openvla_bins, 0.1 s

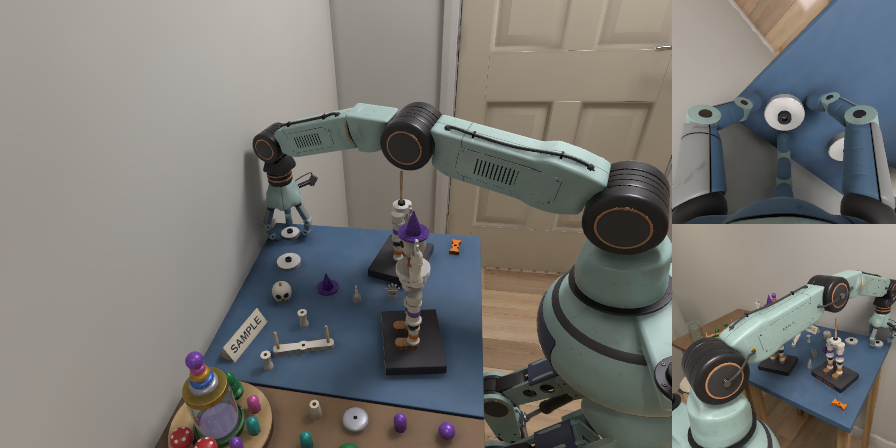R -121 17 1246, 9 81 58, 10 58 -81, 59, tips 0 -38 147, 32 19 146, -33 19 146. Base. Camera 1549, -8 -81 -59

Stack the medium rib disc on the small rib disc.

128 128 128 128 128 128 107 128 128 128 128 128 128 128 128 128 128 128 128
